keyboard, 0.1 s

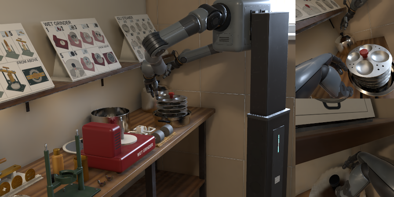R 79 448 2626, -59 77 -25, -36 3 93, 34, tips 17 12 124, 27 81 125, 6 44 75, -13 40 67. L 26 482 2177, 20 98 7, 19 3 -98, 46, tips 17 -15 124, 26 -77 124, 6 -78 125, -13 -40 66. Base. Camera 1473, -1 22 97, 100 4 0

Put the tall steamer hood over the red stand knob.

L> a10 f6 s6 q7 l2
